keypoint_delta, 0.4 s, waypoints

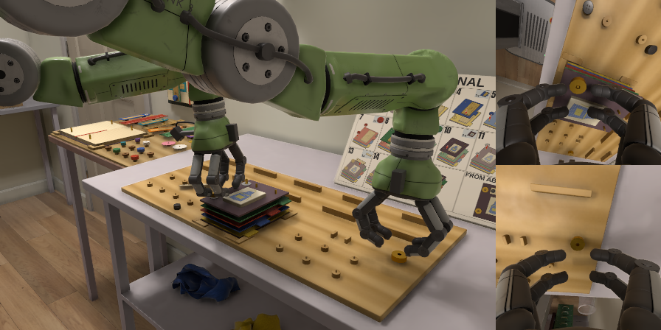R 225 339 567, -6 100 -7, 79 0 -61, 32, tips 18 -24 131, 18 24 131, -18 24 130, -18 -23 131. L -54 314 740, 12 99 -6, 41 0 91, 30, tips 19 23 130, 18 -23 131, -18 -22 130, -18 21 130. Base. Camera 1183, -1 33 94, 100 2 0

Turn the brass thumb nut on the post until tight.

R500500500496500503503500497t500500500i500500500m500500500r500500500 L497500502465499524546499533t500500500i500500500m500499500r500501500 B500500500
